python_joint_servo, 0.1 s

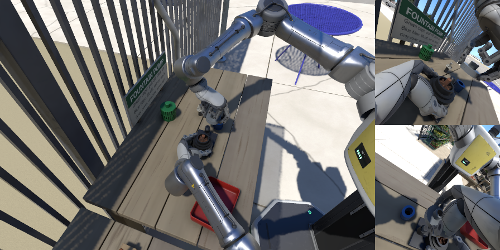R joints 96 61 -94 94 139 -92 -116, 561 -254 126, 1 0 -100, -94 33 -1, 50, tips 13 17 134, 26 83 135, 7 83 135, -11 46 60. L joints 56 16 -47 74 107 -51 15, 603 -185 35, -66 -63 -41, -69 73 0, 75, tips 11 -6 134, 25 -99 138, 7 -96 135, -11 -47 61. Torso joints 676. Camera 604 348 729, 7 -67 -74, -100 -9 -1
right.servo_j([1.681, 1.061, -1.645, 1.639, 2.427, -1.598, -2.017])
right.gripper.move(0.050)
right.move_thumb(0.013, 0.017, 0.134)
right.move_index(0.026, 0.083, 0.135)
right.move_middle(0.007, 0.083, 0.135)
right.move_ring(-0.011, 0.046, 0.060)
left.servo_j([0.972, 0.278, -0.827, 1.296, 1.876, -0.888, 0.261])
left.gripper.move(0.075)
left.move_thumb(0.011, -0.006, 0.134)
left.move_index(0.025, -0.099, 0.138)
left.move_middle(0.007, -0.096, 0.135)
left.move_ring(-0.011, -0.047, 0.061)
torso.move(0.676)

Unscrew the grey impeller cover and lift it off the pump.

right.servo_j([1.677, 1.269, -1.693, 1.755, 2.487, -1.415, -1.789])
right.gripper.move(0.035)
right.move_thumb(0.015, 0.053, 0.125)
right.move_index(0.024, 0.064, 0.131)
right.move_middle(0.006, 0.067, 0.130)
left.servo_j([0.972, 0.278, -0.825, 1.294, 1.879, -0.891, 0.261])
left.gripper.move(0.084)
left.move_thumb(0.010, 0.001, 0.133)
left.move_index(0.025, -0.104, 0.137)
left.move_middle(0.007, -0.104, 0.135)
left.move_ring(-0.011, -0.047, 0.064)
